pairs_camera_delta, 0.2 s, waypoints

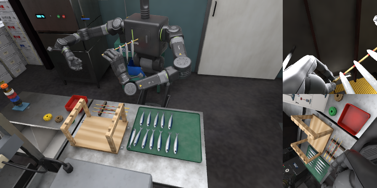R -406 -194 1080, 88 24 -41, -8 93 37, 16, tips 15 25 124, 15 69 125, 7 43 74, -10 40 66, -22 39 59. L -171 -218 866, -71 -59 39, -14 66 74, 0, tips 15 -41 124, 20 -54 125, 4 -54 125, -12 -53 122, -27 -51 110. Base. Camera 876, -7 -73 -68

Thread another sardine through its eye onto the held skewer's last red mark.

R: position x=+0 y=+0 z=+0 grip=-1 thumb thumb_x=+0 thumb_y=+0 thumb_z=+0 index index_x=+0 index_y=+0 index_z=+0 middle middle_x=+0 middle_y=+0 middle_z=+0 ring ring_x=+0 ring_y=+0 ring_z=+0 little little_x=+0 little_y=+0 little_z=+0 | L: position x=-1 y=+20 z=+2 rotation rx=-1.1 ry=-4.8 rz=-5.8 thumb thumb_x=+1 thumb_y=-25 thumb_z=-12 index index_x=-1 index_y=+13 index_z=-5 middle middle_x=+0 middle_y=+5 middle_z=-2 ring ring_x=+1 ring_y=+5 ring_z=-2 little little_x=+0 little_y=+0 little_z=+0 | base forward=+0 left=+0 turn_left=+0.0
